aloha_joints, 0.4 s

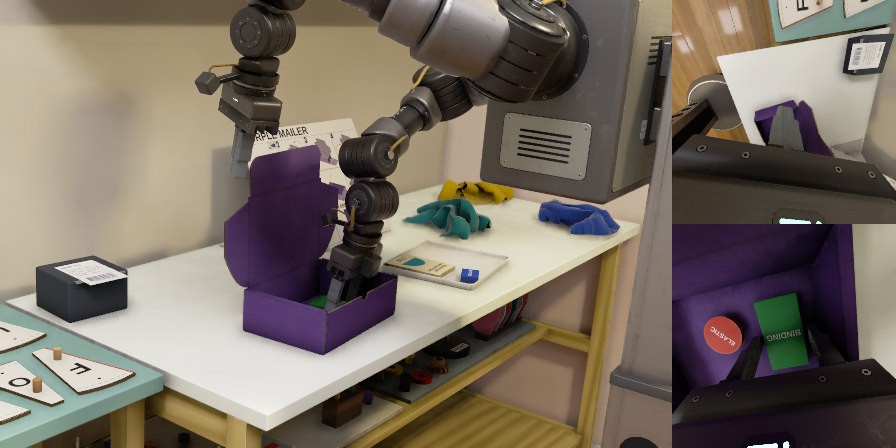R joints 74 4 -116 87 -59 -28 -12, 488 -47 821, 23 2 -97, 7 -100 0, 65. L joints 117 37 -116 123 -71 3 60, 486 257 1113, 17 1 -99, 91 -40 15, 0. Torso joints 843. Camera -382 1250 1390, 55 -80 -26, -81 -58 6
[2.036, 0.649, -2.018, 2.146, -1.231, 0.052, 1.046, 0.00, 1.290, 0.075, -2.019, 1.518, -1.037, -0.482, -0.217, 0.59, 0.843]

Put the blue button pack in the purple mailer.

[2.036, 0.650, -2.018, 2.148, -1.231, 0.052, 1.047, 0.00, 1.350, 0.089, -1.980, 1.604, -1.115, -0.463, -0.143, 0.59, 0.844]
